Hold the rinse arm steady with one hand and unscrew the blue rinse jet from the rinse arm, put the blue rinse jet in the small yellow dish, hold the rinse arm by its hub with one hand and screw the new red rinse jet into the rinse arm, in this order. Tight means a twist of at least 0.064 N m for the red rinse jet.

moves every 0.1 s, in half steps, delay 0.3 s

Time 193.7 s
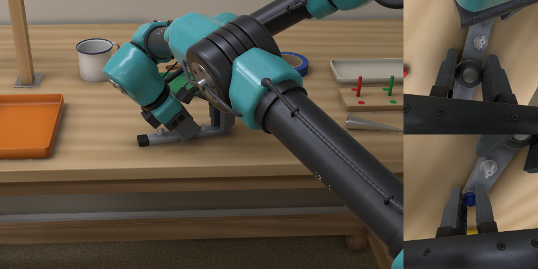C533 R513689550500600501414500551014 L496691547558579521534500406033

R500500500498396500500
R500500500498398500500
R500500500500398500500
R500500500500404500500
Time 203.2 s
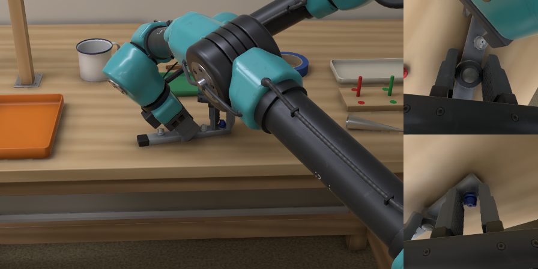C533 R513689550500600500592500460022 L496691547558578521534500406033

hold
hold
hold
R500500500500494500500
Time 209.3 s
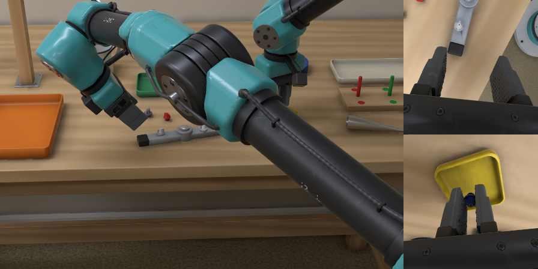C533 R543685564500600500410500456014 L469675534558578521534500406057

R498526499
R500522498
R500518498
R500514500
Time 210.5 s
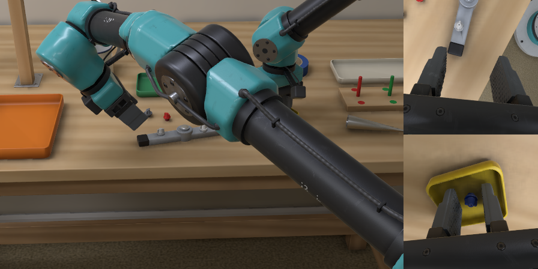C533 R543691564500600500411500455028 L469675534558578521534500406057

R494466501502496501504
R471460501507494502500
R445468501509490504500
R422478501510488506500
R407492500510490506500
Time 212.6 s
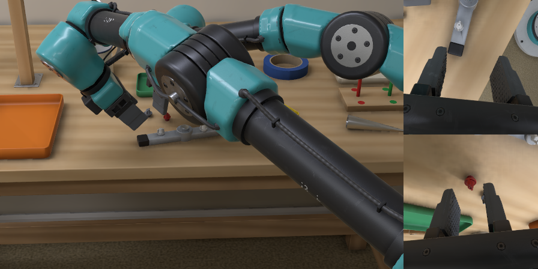C533 R483685565483597520425500434032 L469675534558578521534500406057

R495528503
R496520501
R499516502
R499512502
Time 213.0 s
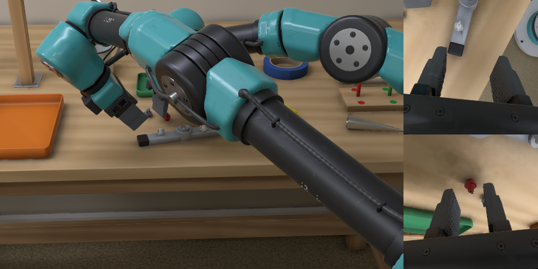C533 R482689565483597519426500433026 L469675534558578521534500406057

R499508502
hold
hold
R500500500500500500474
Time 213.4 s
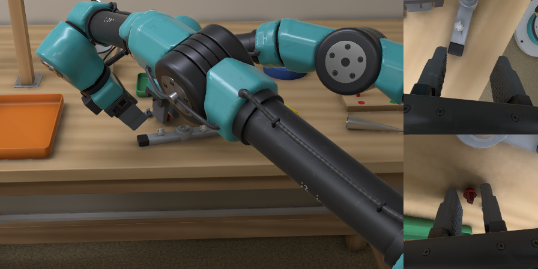C533 R482692566483597519426500433026 L469675534558578521534500406057

hold
hold
hold
hold
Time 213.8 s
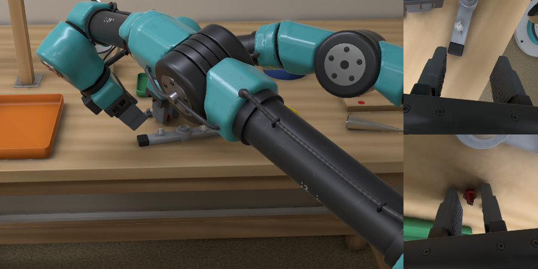C533 R482692566483597519426500433019 L469675534558578521534500406057

hold
R500484500500498500500 L515500509
R502466500500494500500 L531500519
R513452495500490500500 L550500529
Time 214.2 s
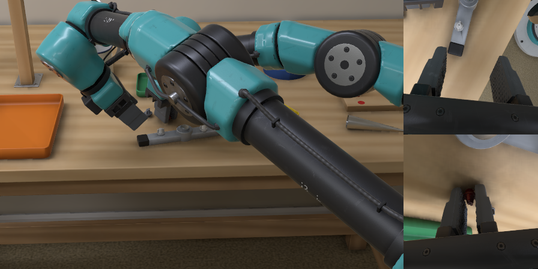C533 R482692566483597519426500433014 L469675534558578521534500406057

R528452489500488500500 L560502533
R543462483500488500500 L559508531
R557480480498488500500 L550518527
R564492476498490500500 L543524522
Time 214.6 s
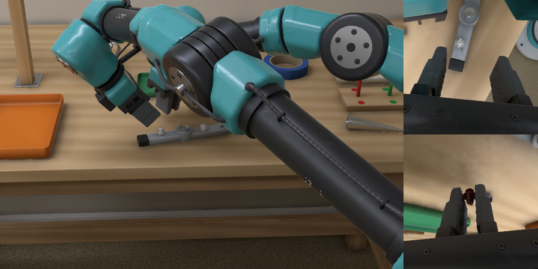C533 R485683564482596519430500429014 L478675539558578521534500406057

R576494473498488500500 L535526516
R585494469500486498500 L523526509
R585496469500486498500 L509518504
R573496470500488500500
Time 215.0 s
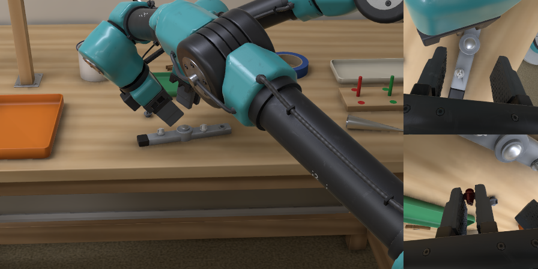C533 R498680559480596517437500423014 L488680544558579521534500406057

R556498478498490500500 L500502500
R540498486
R519500495500498498500 L500500500
R506500499
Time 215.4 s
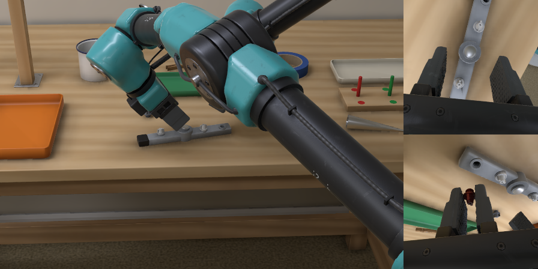C533 R515680553478596514444500417014 L489682545558578521534500406057

hold
hold
R489502497 L509512504
R480504493 L518524506498500500490
R478508493500498502500 L527534508
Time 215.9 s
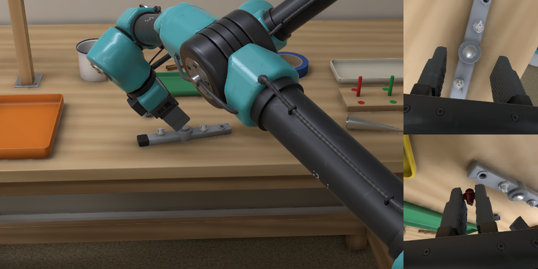C533 R517680552479597514445500417014 L489682545558578521534500406057

R484512496 L527534510500500502492
R491514498 L523530509
R496512499 L514520505
L507510502
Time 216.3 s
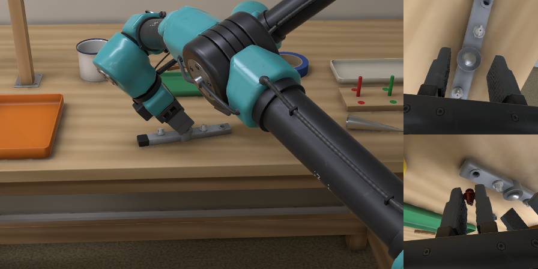C533 R513681551478596514446500416014 L494688546558579520534500406044

hold
R500500500
L500500500500500500460
L500500500500500500460
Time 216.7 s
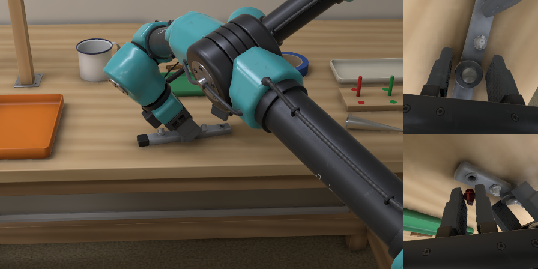C533 R512683551478596514446500416014 L496691547558579521534500406044

L500500500500500500460
L500500500500500500466
hold
hold
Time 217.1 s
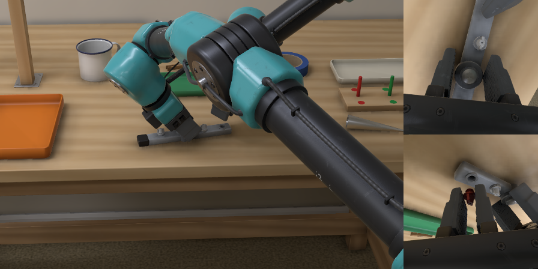C533 R512683551478596514446500416014 L496691547558579521534500406033

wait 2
R498508499
R495516495
R495518497
R498516499
R500512500
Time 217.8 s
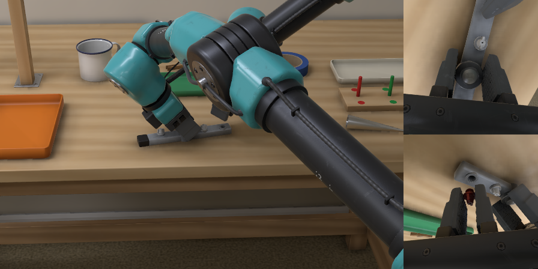C533 R512684551478596514445500416014 L496691547558579521534500406033

R500510500
R500508500
R500506500
R500504500
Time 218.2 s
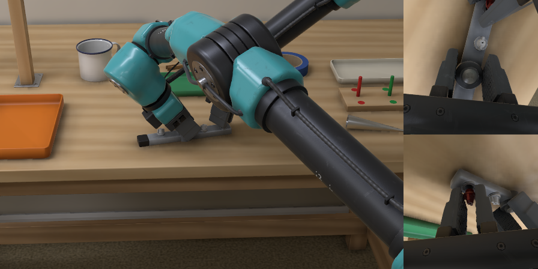C533 R511687550478596514446500416014 L496691547558579521534500406033

R500504500
hold
hold
R500502500500500500510
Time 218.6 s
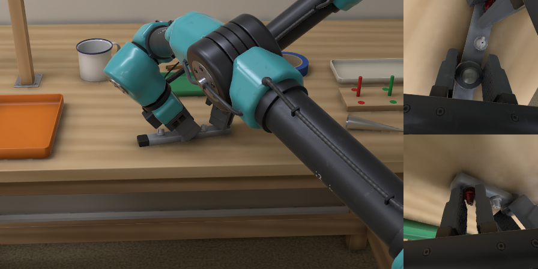C533 R511688550478596514446500416014 L496691547558579521534500406033

R500502500500500500508
hold
hold
R500500500500502498500
R502500500496502493500
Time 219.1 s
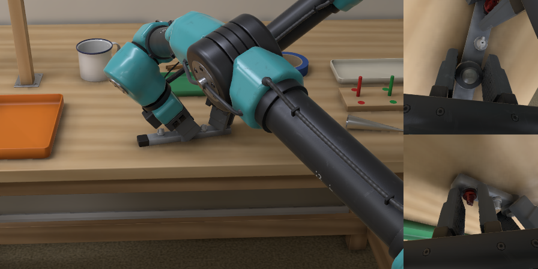C533 R511689550478596514446500416022 L496691547558579521534500406033

R501500498493500487500
R503500497487500483500
R503500497486500479500
R503500497486498479500
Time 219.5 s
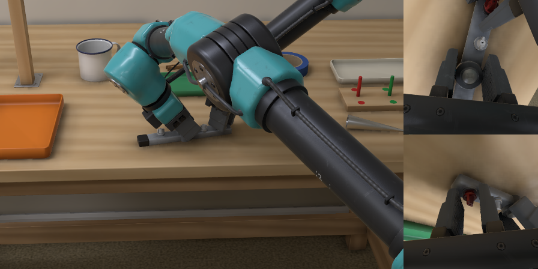C533 R512689550481597513445500417022 L496691547558579521534500406033

R503500495487498483500
R503500497491500488500
hold
hold
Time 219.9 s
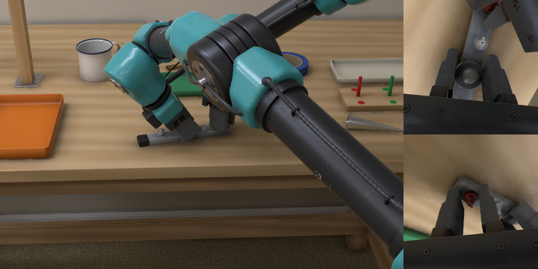C533 R512689550496600503445500416022 L496691547558579521534500406033

hold
R500500500500500498478
hold
R498500500500500500500
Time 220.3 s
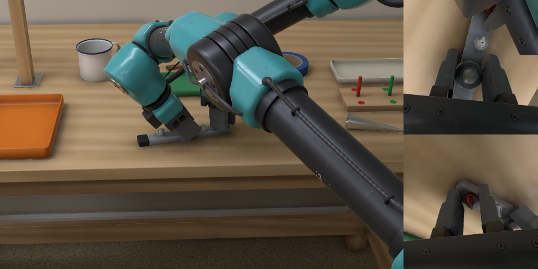C533 R513689549500600500445500416022 L496691547558579521534500406033

hold
R500500500500524500500
R500500500500564500500
R500500500500592500500
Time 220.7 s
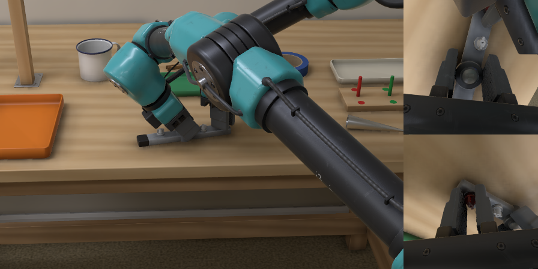C533 R513689550500600500444500417014 L496691547558579521534500406033

R500500500502602500500
R500500500502602500500
R500500500500602500500
R500500500500604498500
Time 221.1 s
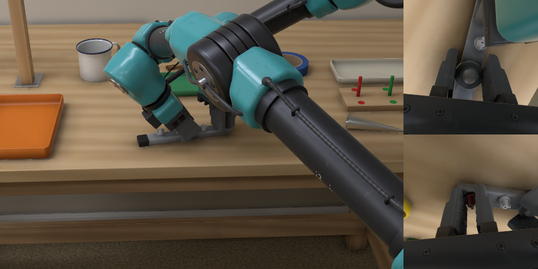C533 R513689549500600500408500462014 L496691547558579521534500406033

R500500500500604498500
R500500500501602498500
R500500500501602498500
R500502500500602498500
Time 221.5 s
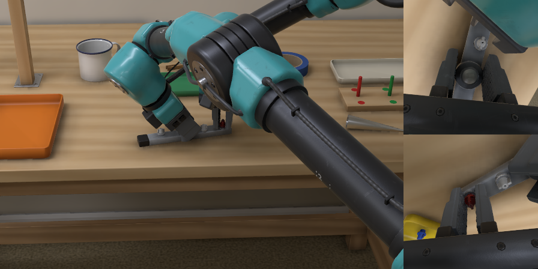C533 R513689549500600500407500537014 L496691547558579520533500406033

R500502500500602500500
R500500500500604498500
R500500500500604498500
R500500500500602500500
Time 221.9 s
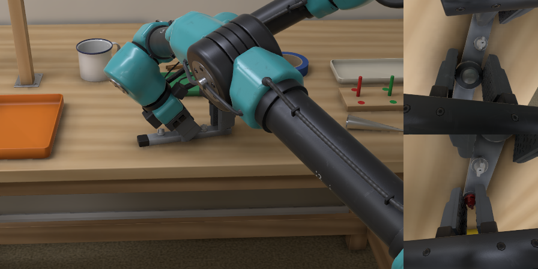C533 R513689550500600500458500591014 L496691547558579520533500406033

R501500498500602500500
R501500498500602498500
R500500500500602498500
R500500500500604500500
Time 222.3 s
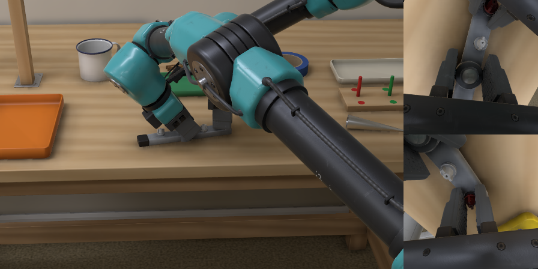C533 R513689549500600500542500591014 L496691547558579520533500406033

R500500500500604500500
R500500498500602498500
R500500498500602498500
R500500498501604498500
